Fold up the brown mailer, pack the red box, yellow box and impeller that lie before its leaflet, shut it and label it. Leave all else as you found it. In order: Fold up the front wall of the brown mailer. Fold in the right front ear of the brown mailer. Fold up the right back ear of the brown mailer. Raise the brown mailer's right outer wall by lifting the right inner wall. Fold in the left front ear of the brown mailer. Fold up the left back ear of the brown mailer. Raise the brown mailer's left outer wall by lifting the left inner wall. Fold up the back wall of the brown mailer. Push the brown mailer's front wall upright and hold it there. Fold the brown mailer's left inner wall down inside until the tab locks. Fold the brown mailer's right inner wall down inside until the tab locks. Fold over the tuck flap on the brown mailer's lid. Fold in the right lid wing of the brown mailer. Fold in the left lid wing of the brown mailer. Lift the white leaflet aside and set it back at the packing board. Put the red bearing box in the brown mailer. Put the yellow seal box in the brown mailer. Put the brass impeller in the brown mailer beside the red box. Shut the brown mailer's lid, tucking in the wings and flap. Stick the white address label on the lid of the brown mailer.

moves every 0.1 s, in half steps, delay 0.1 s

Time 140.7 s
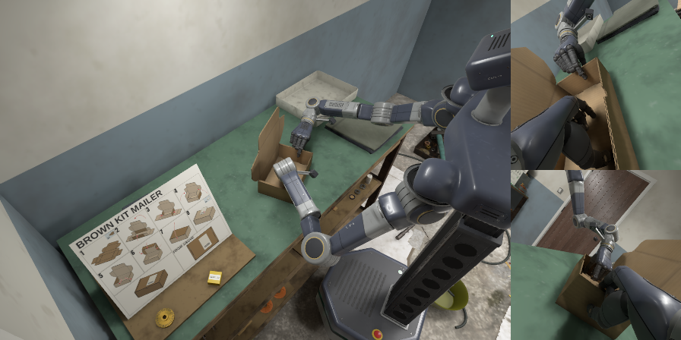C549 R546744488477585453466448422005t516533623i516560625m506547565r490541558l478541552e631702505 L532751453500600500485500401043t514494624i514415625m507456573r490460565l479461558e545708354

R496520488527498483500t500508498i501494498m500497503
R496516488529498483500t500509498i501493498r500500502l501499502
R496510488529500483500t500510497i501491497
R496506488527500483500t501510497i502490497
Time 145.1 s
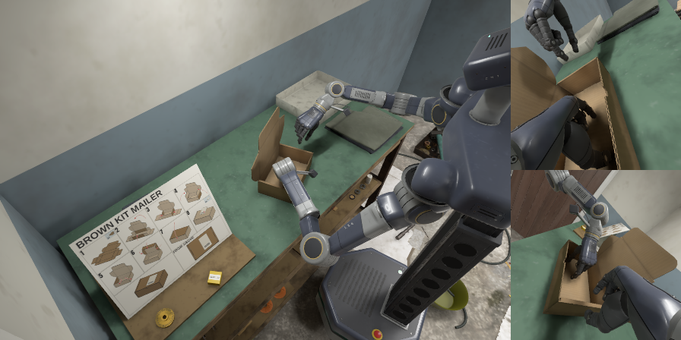C549 R549724491472596490428472437019t515523624i515570625m507543574r490540566l479539559e655700514 L532751453500600501485501401043t515494624i515415625m507456573r490460565l479461558e545709354

R508492504487528518500e551536476
R508492504487528518500
R508492506489528518500
R508492504489528518500
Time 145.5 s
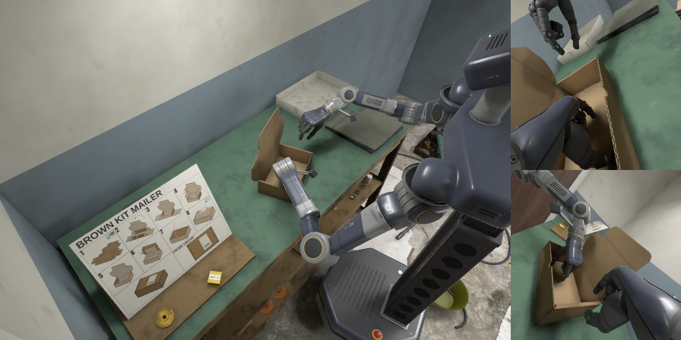C549 R551722492457590489421457456019t515523624i515570625m507543574r490540566l479539559e665708507 L532751453500600501485501401043t515494624i515415625m507456573r490460565l479461558e545708354

R510492504489530518500
R508492504487530518500
R508492504487528518500
R508492504489528518500e526538443
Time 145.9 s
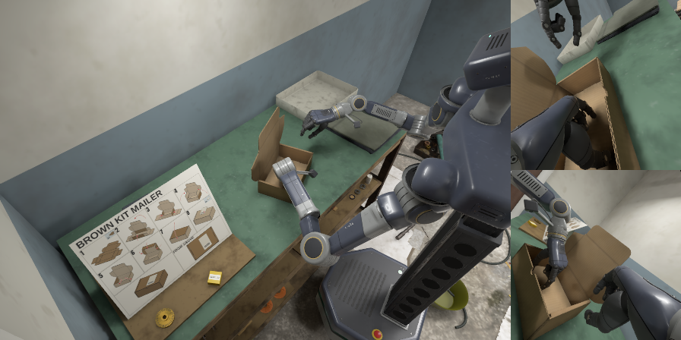C549 R552720493443582492421443479019t515523624i515570625m507543574r490540566l479539559e673718495 L532751453500600501485501401043t515494624i515415625m507456573r490460565l479461558e545708354

R504486502489528514500e516534447
R494476498492528508500
R482462491492526500500
R469444485494524490500
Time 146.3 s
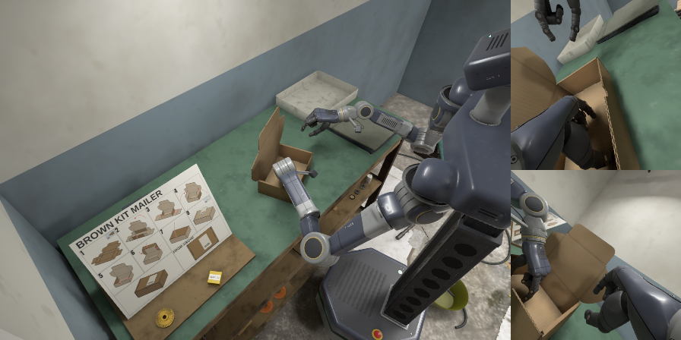C549 R551714493437578499422437499019t515523624i515570625m507543574r490540566l479539559e672725486 L532751453500600501485501401043t515494624i515415625m507456573r490460565l479461558e545709354

R457428480495524480500
R447418478495526476500
R443412476497526474500
R443412474497524474500e353390571
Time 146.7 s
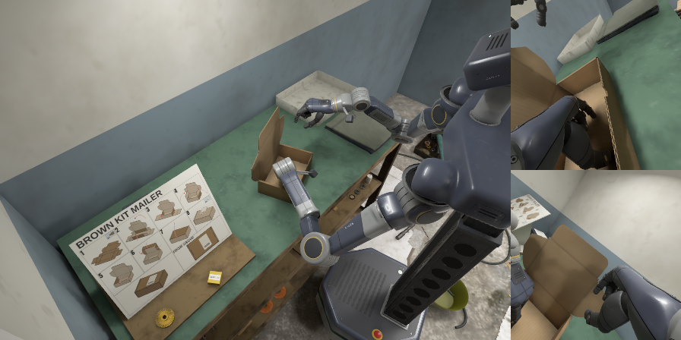C549 R542697489452588507414452516019t515523624i515570625m507543574r490540566l479539559e646713501 L532751453500600501485501401044t515494624i515415625m507456573r490460565l479461558e545709354

R443412474495524474500e356378545
R441416474495524474500e363378515
R435426478495522476500e378386489
R418448487495516480500e401404472
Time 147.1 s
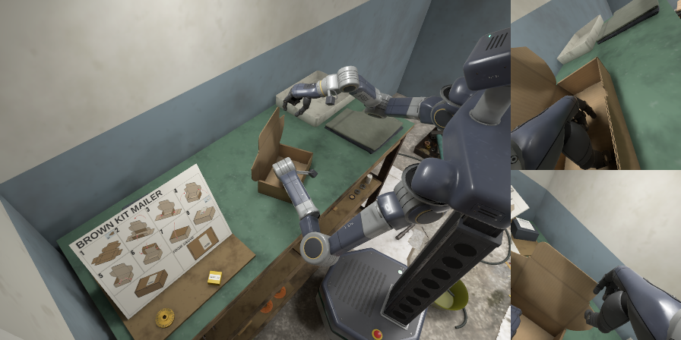C549 R529679484472595510411470533019t515523624i515570625m507543574r490540566l479539559e617687506 L532751453500600501485501401043t515494624i515415625m507456573r490460565l479461558e545709354

R420478497495512486500t500504500i500497500
R442512502498508492500
R470540503502504500500t500504500
R490558502502500506500t500504499i500497499r500501500
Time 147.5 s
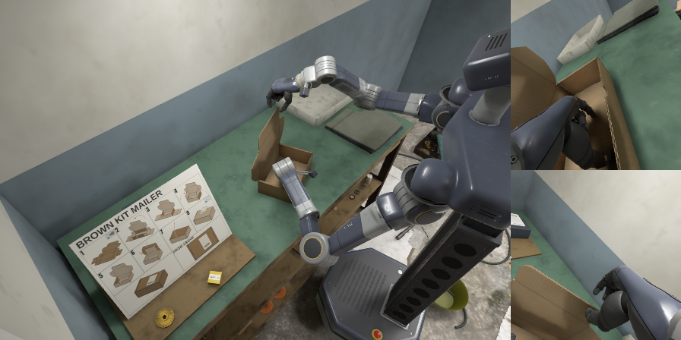C549 R517680483479597510411477540014t515526624i515568625m507543574r490540566l479539559e607680500 L532751453501600500485501401043t515494624i515415625m507456573r490460565l479461558e545709354

R500554502502498506500t500501500i500499500
R502530500t500505499i500496499
Rt501511497i502489497m500500497r500500497l500500498
Rt500499501i500501501m500500501r500500501l501500500
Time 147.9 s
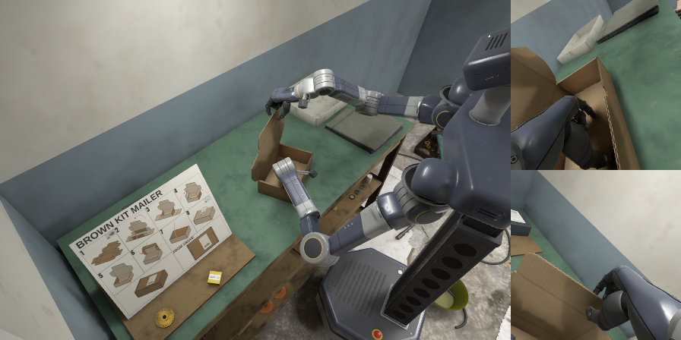C549 R517687483476597510411474539006t516532623i516563624m507543573r490540565l479539559e610686500 L532751453500600501485501401043t515494624i515415625m507456573r490460565l479461558e545709354

Rt499500501i499501501l500500501
Rt499498502i498503502
Rt500503501i500498501
Rt500504500i500497500
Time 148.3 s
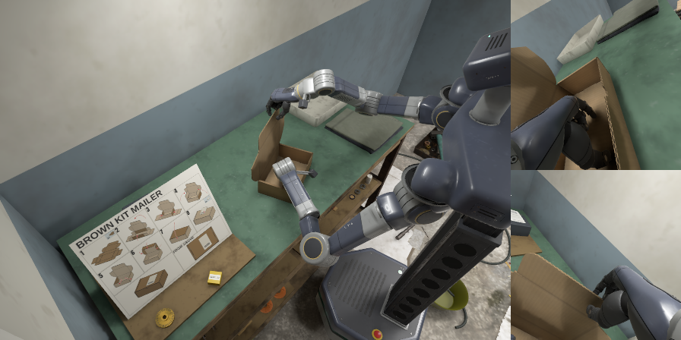C549 R517687483476597510411474539006t515532624i515564625m507543574r490540566l478539560e610686500 L532751453500600501485501401043t515494624i515415625m507456573r490460565l479461558e545709354

Rt500505500i501495500
Rt500506500i501495500
Ri500496500
Rt500505500i500495500
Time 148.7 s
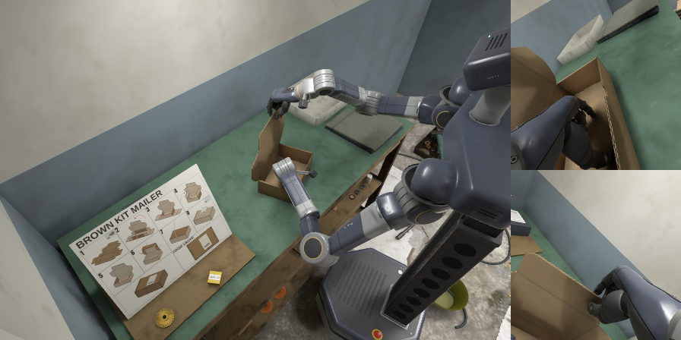C549 R517687483476597510411474539000t515538625i516558626m507543574r490540566l478539560e610686500 L532751453500600501485501401043t515494624i515415625m507456573r490460565l479461558e545709354

Rt500505500i500495500
Ri501495500
Rt500505499i501496499
Rt501513495i502488495m500500498r500500498l501500498
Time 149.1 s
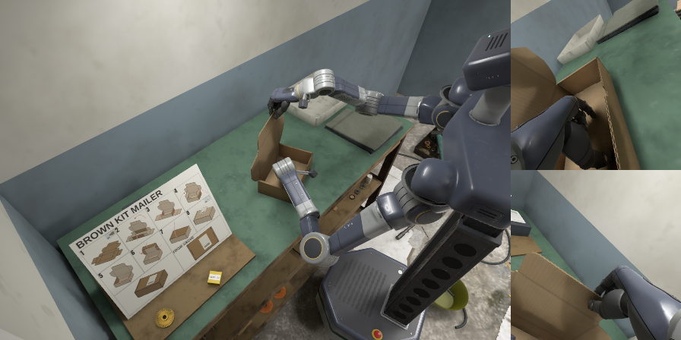C549 R517686483476597510411474539000t515540625i516556626m507543574r490540566l478539560e610686500 L532751453500600501485501401043t515494624i515415625m507456573r490460565l479461558e545709354

Rt502520491i503481491m500500497r500500497l501500497
Rt502522490i504479490m500500497
Rm500500497r500500497l501500497
Rm500500497r500500497
Rm500500497l500500498
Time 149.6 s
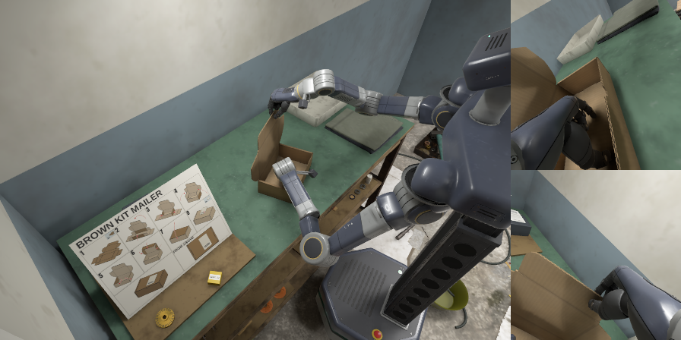C549 R517687483477597510411474539000t515542624i516555625m507543571r491540563l479539556e610686500 L532751453500600501485501401043t515494624i515415625m507456573r490460565l479461558e545709354

R506500498504502506500m500500497r499500497l500500498
R520504493509502520500
R533508487513500529500m500500497r500500497l500501498e548548514
R537514487513500531500e554554510
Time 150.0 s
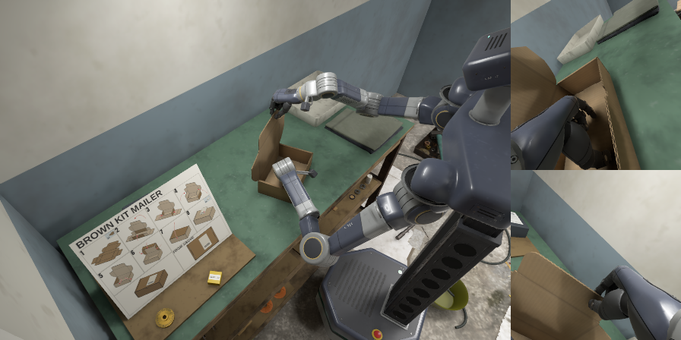C549 R519687482467593515415464538000t515543624i516555625m507544567r490540560l479539554e616692502 L532751453501600500485501401043t515494624i515415625m507456573r490460565l479461558e545708354

R533520487513500531500m500500497r500501498l500501498e556560502
R528528489513500531500e560566494
R522534493515500531500e563568486
R510540496513500531500t502518492m500501498r500501499l500501499e561566478
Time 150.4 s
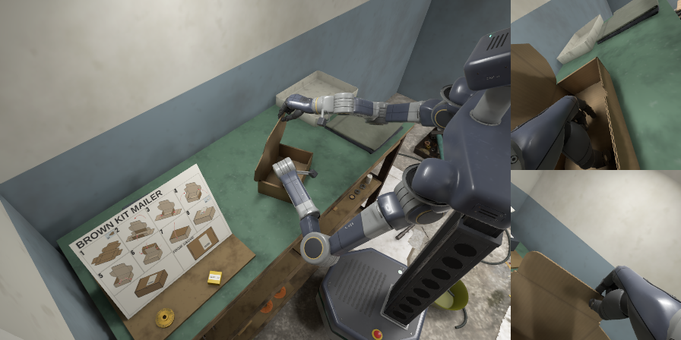C549 R526688480445580524427440533000t515545623i516557626m507544564r490541558l479541552e628705501 L532751453500600500485500401043t514494624i515414625m507456573r490460565l479461558e545708354

R498544504513500529500t502516493e559562472
R486548509513500529500t503514495r500501499e553556466
R475554513513502529500t502515494r499501499e545552462
R471556515511502524500
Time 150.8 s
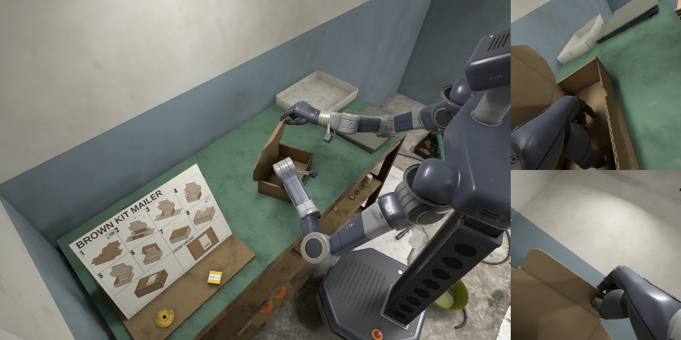C549 R525692480427561531444421525000t515549622i515560626m507545563r490542557l478542551e639717495 L532751453500600500485500401043t514493624i515414625m507456573r490460565l479461558e545709354

R469556515511500520500
R467552517509500518500t503516492r500501499
R467550517507500516500
R467548515505500514500
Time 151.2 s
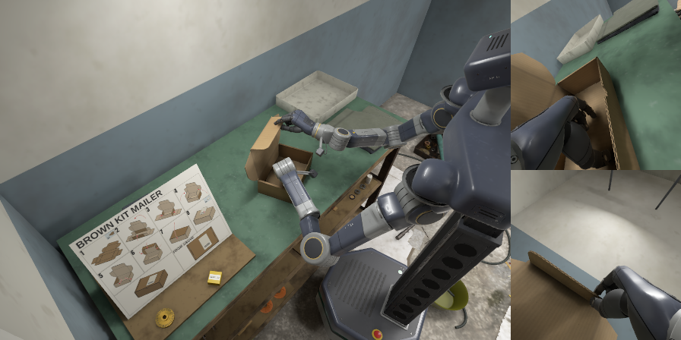C549 R520700482418545536459411518000t515547623i515560626m507545563r490543556l478542551e642722488 L532751453500600500485500401043t514493624i515414625m507456573r490460565l479461558e545709354

R467546515504500510500
R467548515504500510500
R473542513504500506500
R484530507
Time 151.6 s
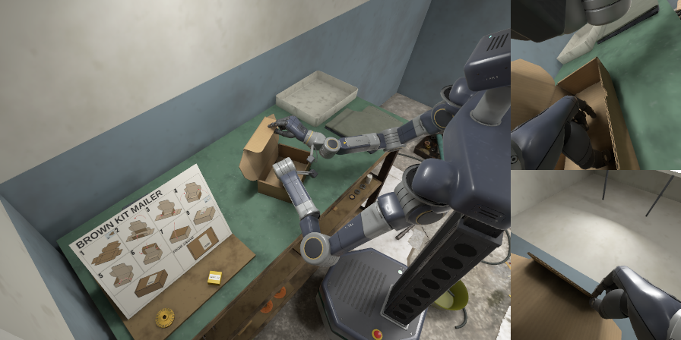C549 R513706485414533538469406514000t515546623i515561627m507545563r490543556l478542551e639722488 L532751453500600500485500401043t514494624i515414625m507456573r490460565l479461558e545709354

R502516500
R522502493496502492500
R537492485494502490500t501511496i502485496
R541488484494500488500t500501500i500499500e535516485
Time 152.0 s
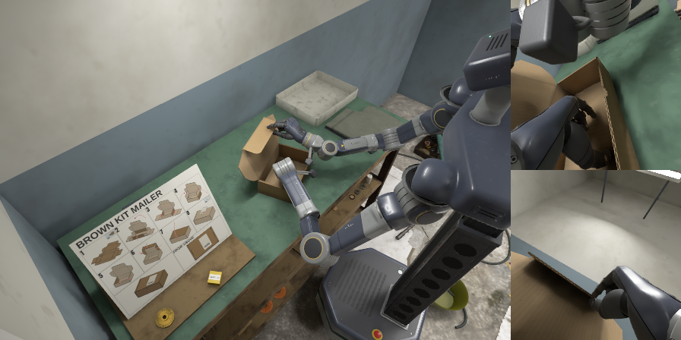C549 R516705484414534538469406514000t515546623i515561627m507545563r490543556l478542551e643724486 L532751453500600500485501401043t515494624i515415625m507456573r490460565l479461558e545709354

R541488484494500488500t500499500i500501500
R543490484496500488500t500497500i500502500
R545492482496500490500t500496500i500502499
R547492482496500490500t500490500i500504498m500500502r500499502l500499501
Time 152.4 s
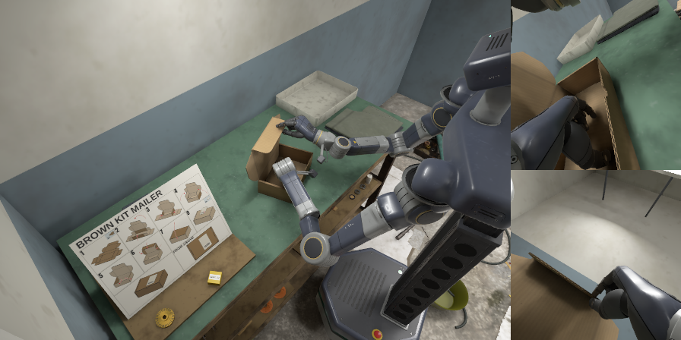C549 R526701479417541537462409516000t515544623i515565627m507545563r490543556l478542551e651727481 L532751453500600500485501401043t515494624i515415625m507456573r490460565l479461558e545708354

R537490487496500492500t500483501i500509498m500499505r500498504l501498503
R514486495496500492500t500484501i500508498m500499504l501498505
R498484500496500494500i500506498m500499507r500499506
R492484504498500494500t500495500i500502499m499500506
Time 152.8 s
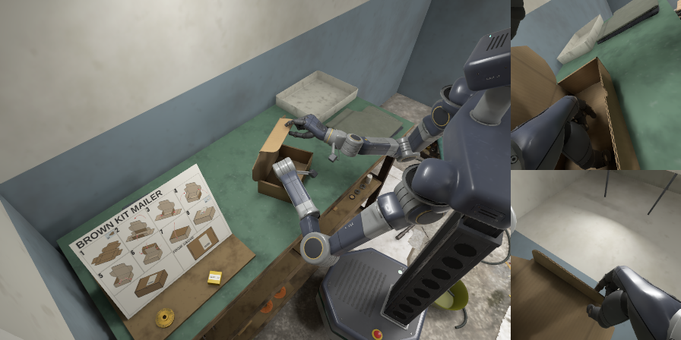C549 R532699477419547535457412519016t515528624i515574625m507544567r490541560l479539555e652728481 L532751453500600500485501401043t515494624i515415625m507456573r490460565l479461558e545708354

R498482500498500494500t500493500i500503500m499500506r500500504l500500502
R516478493496500492500i500501501r500499503l500500502
R533474485496500492500m500500502r500500502
R541472482496500492500i500498501r500500502l500500502e502496510
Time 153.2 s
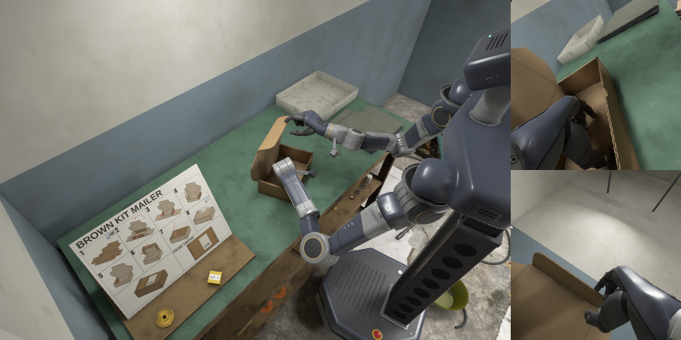C549 R534694476422552534452415521024t515521624i515577625m506543574r490540565l478539558e650726484 L532751453500600501485501401043t515494624i515415625m507456573r490460565l479461558e545708354

R537478485496500492500
R518490493i500498500
hold
hold
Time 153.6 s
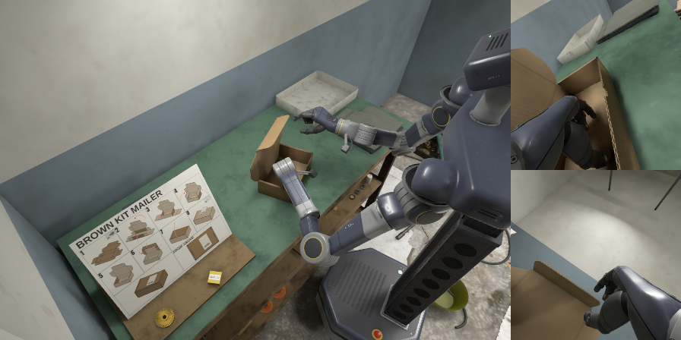C549 R540691473424556533449417522024t515520624i515575625m506543574r490540566l478539559e650726485 L532751453500600501485501401043t515494624i515415625m507456573r490460565l479461558e545709354

hold
hold
hold
R498502502
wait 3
R507504516486498491500t500492500i500507500
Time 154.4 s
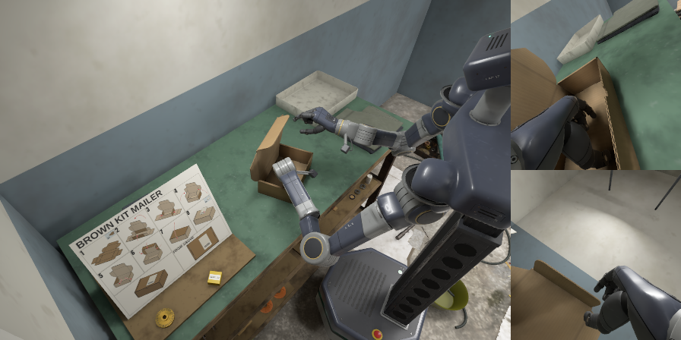C549 R540691473424556533449417522024t515520624i515575625m506543574r490540566l478539559e651726485 L532751453500600501485501401043t515494624i515415625m507456573r490460565l479461558e545709354

R515508529473496485500t500487500i500513500
R519510535469494483500t500488500
R519510533469492481500
R517512533469492481500
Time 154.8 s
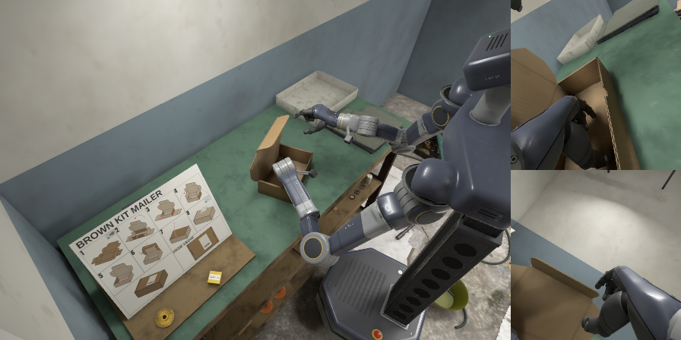C549 R544693479429568519440428535042t515508625i515587625m506543574r490540566l478539559e653723490 L532751453500600501485501401043t515494624i515415625m507456573r490460565l479461558e545709354

R517512533471492481500e513474538
R517512533471494481500e514472541
R517512533469494481500
R517514533469494483500
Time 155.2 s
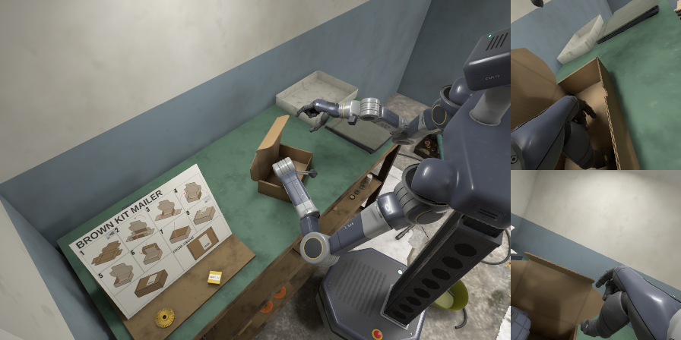C549 R548696485439579499429447546044t515507625i515588625m506543574r490540566l478539559e656718498 L532751453500600501485501401043t515494624i515415625m507456573r490460565l479461558e545708354

R515516535469496485500
R513520537468500487500
R511524538470504491500
R508530544470510495500
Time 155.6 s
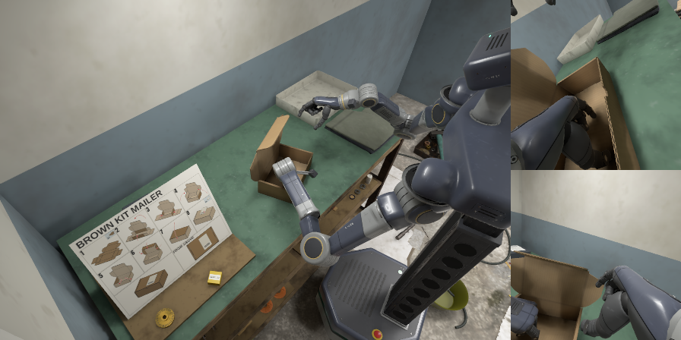C549 R552700492448582478424466555044t515507625i515588625m506543574r490540566l478539559e660716499 L532751453500600501485501401043t515494624i515415625m507456573r490460565l479461558e545708354

R504536548472516499500e519516481
R502540550474520501500
R500542552474524501500
R494542554474526503500
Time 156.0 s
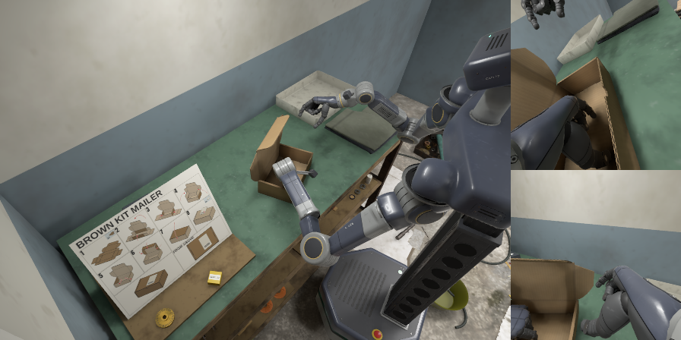C549 R553707502445577468432480570044t515507625i515588625m506543574r490540566l478539559e663721494 L532751453500600501485501401043t515494624i515415625m507456573r490460565l479461558e545709354

R486538554476526505500
R464530555478526509500
R442522558480528511500
R428518557483528513500e457488514
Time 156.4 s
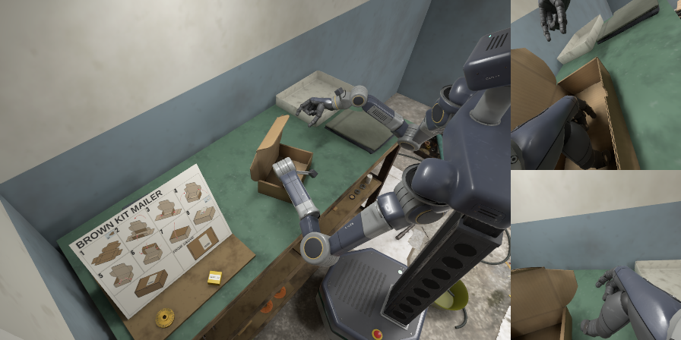C549 R547714515434567466448491585044t515507625i515588625m506543574r490540566l478539559e659722491 L532751453500600501485501401043t515494624i515415625m507456573r490460565l479461558e545709354

R420514557483528515500e449484518
R418512557483528515500e441486514
R422512551485530513500e438488506
R441508520492530508500
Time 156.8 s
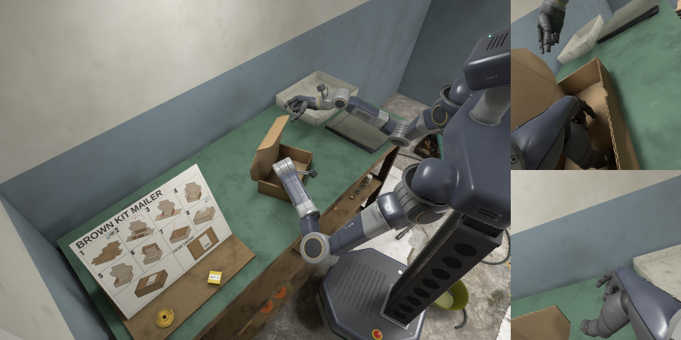C549 R530717528421556473467499594044t515507625i515588625m506543574r490540566l478539559e647719495 L532751453500600501485501401044t515494624i515415625m507456573r490460565l479461558e545709354

R463504485498528504500
R477500469502524502500
R489498468502518500500
R515496471500514500500
